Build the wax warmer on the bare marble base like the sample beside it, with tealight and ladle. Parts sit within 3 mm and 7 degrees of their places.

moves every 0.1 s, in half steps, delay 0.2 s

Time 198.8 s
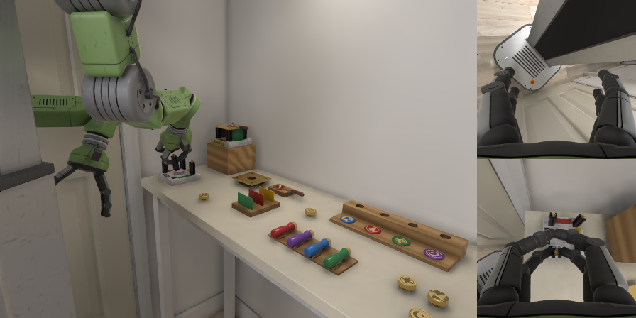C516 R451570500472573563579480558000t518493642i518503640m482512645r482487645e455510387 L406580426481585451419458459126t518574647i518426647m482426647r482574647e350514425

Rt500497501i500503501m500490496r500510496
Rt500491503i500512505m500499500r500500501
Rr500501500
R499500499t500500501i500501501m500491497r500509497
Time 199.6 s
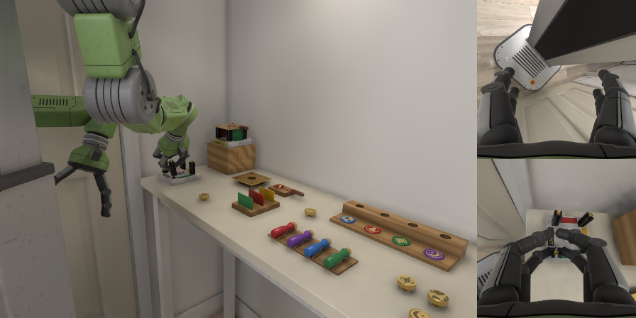C516 R449573500472573563579480558000t518492642i518504641m482513645r482487645e456511387 L406580426481585451419458459126t518574647i518426647m482426647r482574647e350514425

R500500497t500501500i500498500m500486494r500515494
R500506497t500494502i500507503m500495498r500505498
R500508497501500499500t500491503i500511504m500499500r500501500
R500508500t500493502
R499506499t500505498i500495498m500487495r500513495
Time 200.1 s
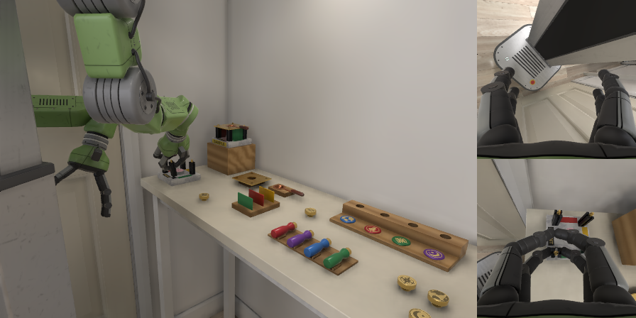C516 R450574500472573563579480558001t518489643i518506642m482513645r482486646e456511387 L406580426481585451419458459126t518574647i518426647m482426647r482574647e350514425

R500502497t500517492i500478488m500474486r500526486
R500500494t500521490i500471483m500468481r500533481
R500498494499500501500t500514492i500480487r500532481
R499500499493500501500t500508496i500488493m500476487r500525487
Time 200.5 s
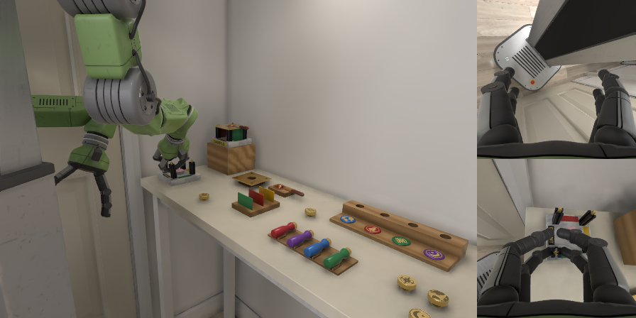C516 R450575500472572563579480558000t518492642i518504641m482512645r482486645e456511386 L407580426481585451419458459126t518574647i518426647m482426647r482574647e350514425

R499502504484500502500t500501499i500497499m500484493r500516493
R502504510479500502500t500494502i500507503m500494498r500506498
R503506511475500503500t500491503i500512505m500499500r500501500
R502504513476500504500i500510504
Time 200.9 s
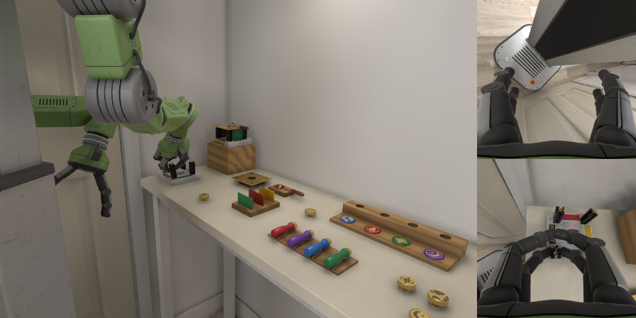C516 R450575500472576558579485559000t518491642i518504641m482513645r482487645e456511391 L407580426481585451419458459126t518574647i518426647m482426647r482574647e350514425

R500506511480500503500t500504499i500495498m500487495r500513495
R502506510483500503500t500517493i500477488m500474487r500526486
R501506507484500502500t500521490i500471483m500468481r500533481
R501504504489500500500i500480488r500532481
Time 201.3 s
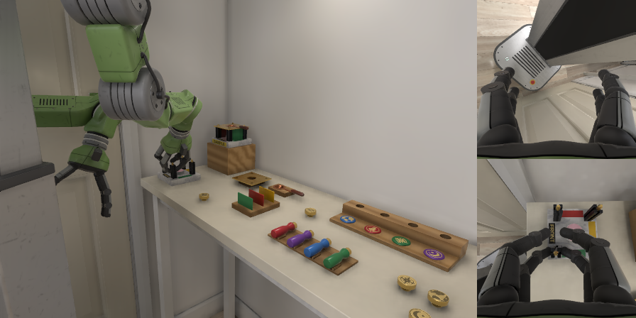C516 R450577502470584545579496561004t518488644i518508643m482513645r482486646e458511400 L407580426481585451419458459126t518574647i518426647m482426647r482574647e350514425

Rt500508495i500488493m500475487r500525487
R499500499t500501499i500498499m500485493r500516493
Rt500494502i500507503m500494498r500506498
Rt500491503i500512505m500499500r500501500
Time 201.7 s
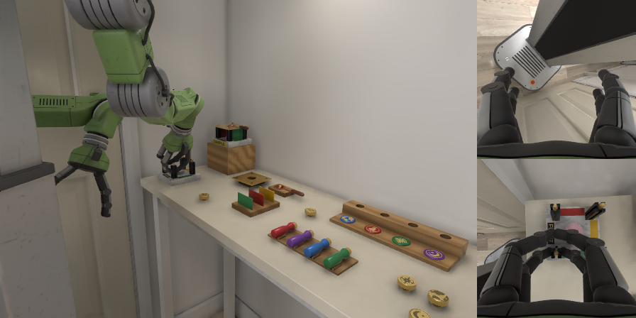C516 R450578503469587540579500561000t518492642i518503640m482512645r482487645e458511403 L406580426481585451419458459126t518574647i518426647m482426647r482574647e350514425

hold
Rt500504499i500496499m500488496r500511496
Rt500516493i500479489m500475488r500524488
Rt500522489i500471482m500467481r500532481
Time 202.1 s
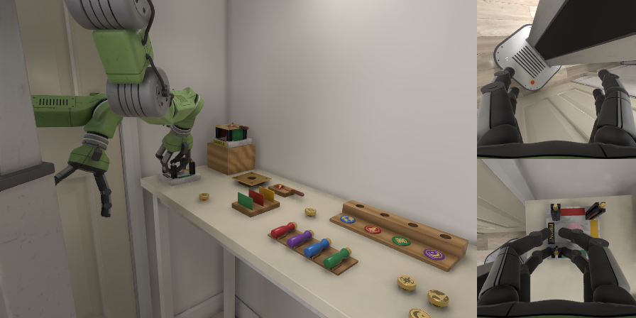C516 R450578503469587540579500561013t518484645i518513645m482514646r482486646e458511403 L407580426481585451419458459126t518574647i518426647m482426647r482574647e350514425

Rt500515492i500479487
Rt500509495i500487493m500475486r500526486
Rt500502499i500496499m500484493r500517493
Rt500495502i500506503m500493498r500507498
Rt500491504i500512505m500499500r500501500
Rt500492503
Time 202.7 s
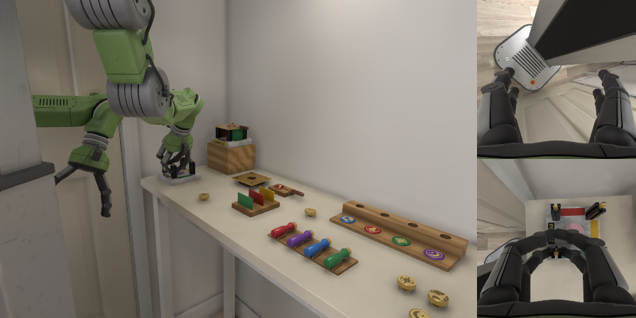C516 R450578503469587540579500561000t518492642i518503641m482512645r482487645e458511403 L407580426481585451419458459126t518574647i518426647m482426647r482574647e350514425

Rt500503498i500497498m500488495r500512495
Rt500516492i500479488m500475487r500525487
Rt500522489i500471482m500468481r500532481
Rt500515493i500479488
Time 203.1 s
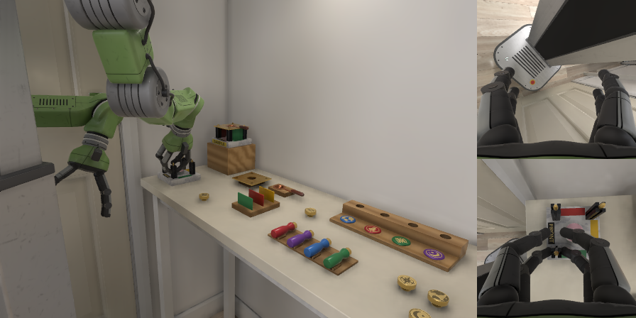C516 R450578503469587540579500561011t518485645i518512645m482513646r482486645e458511403 L406580426481585451419458459126t518574647i518426647m482426647r482574647e350514425

Rt500508496i500487494m500475487r500525487
Rt500501499i500496499m500483493r500516493
Rt500495502i500505503m500493498r500507498
Rt500491503i500512504m500499500r500501500
Ri500511504r500501500
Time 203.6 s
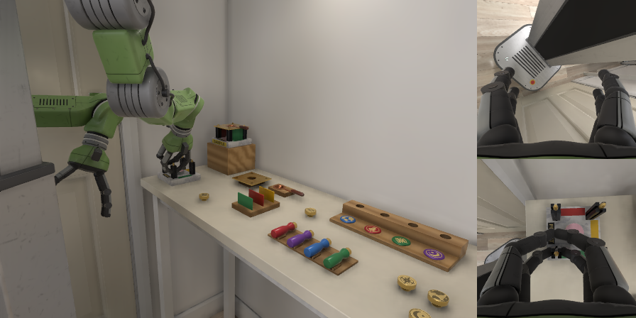C516 R450578503469587540579500561000t518491642i518504641m482513645r482487645e458511403 L407580426481585451419458459126t518574647i518426647m482426647r482574647e350514425

Rt500503499i500497498m500489495r500512495
Rt500516493i500479489m500475487r500525488
Rt500521489i500471483m500468481r500532481
Rt500515492i500479488r500531482
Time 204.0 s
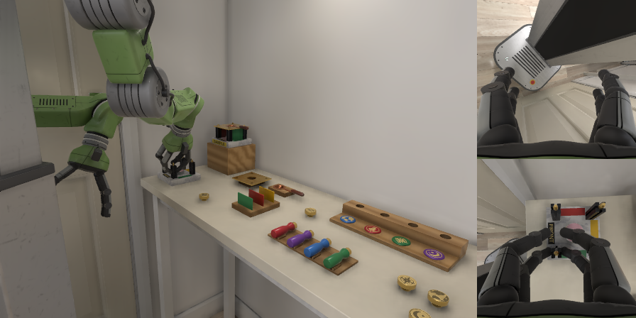C516 R450578503469587540579500561011t518485644i518512644m482513645r482486645e458511403 L407580426481585451419458459126t518574647i518426647m482426647r482574647e350514425

Rt500509496i500487494m500474487r500525487
Rt500502499i500497499m500483493r500516493
Rt500495502i500506503m500493498r500507498
Rt500491503i500512505m500499500r500501500
Rr500501500
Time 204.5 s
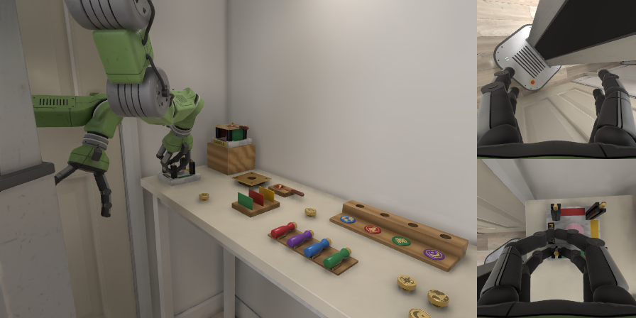C516 R450578503469587540579500561000t518491642i518504641m482513645r482487645e458511403 L407580426481585451419458459126t518574647i518426647m482426647r482574647e350514425

Rt500503499i500497499m500488496r500511496
Rt500516493i500479489m500475488r500525488
Rt500520491i500473485m500471484r500530484
Rt500507496i500488493m500479489r500521489
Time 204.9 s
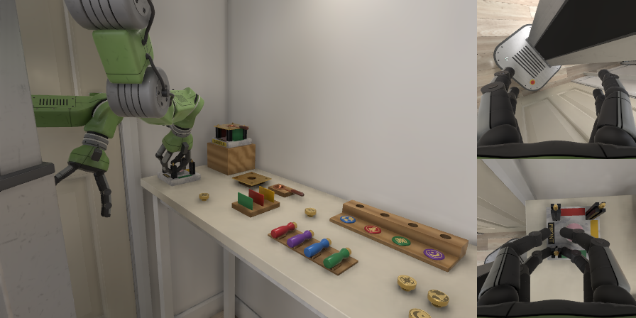C516 R450578503469587540579500561011t518485644i518512645m482513646r482486645e458511403 L406580426481585451419458459126t518574647i518426647m482426647r482574647e350514425

R500498500t500493502i500507502m500496497r500505497
Rt500484504i500520506m500508501r500493501
Rt500485504i500520506m500510502r500491502
Rm500510502r500491502
